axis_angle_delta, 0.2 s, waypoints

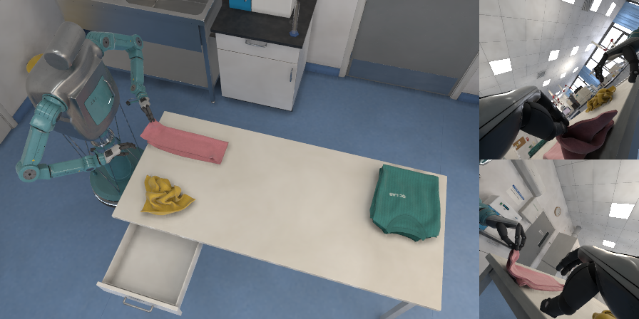R 316 -141 891, 51 59 -63, 57 31 76, 61, tips 15 9 124, 21 84 125, 4 85 126. L 351 70 902, 59 -55 -60, -44 41 -80, 0, tips 12 -40 124, 21 -45 124, 6 -51 126. Base. Camera 1277 -1055 2678, -18 49 -85, 95 30 -3

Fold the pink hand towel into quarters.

right position: 1.8 -0.5 1.2; rotation: 0.53 0.75 -0.40 6.0; gripper: 6.1; thumb: 0.0 0.1 0.0; index: 0.0 0.0 0.0; middle: 0.0 0.0 0.0
left position: 1.3 0.1 1.4; rotation: 0.59 0.66 0.46 3.3; thumb: 0.8 -3.4 -1.8; index: -0.3 2.0 -1.1; middle: -0.1 1.2 -0.7
base: 0.0 0.0 0.0
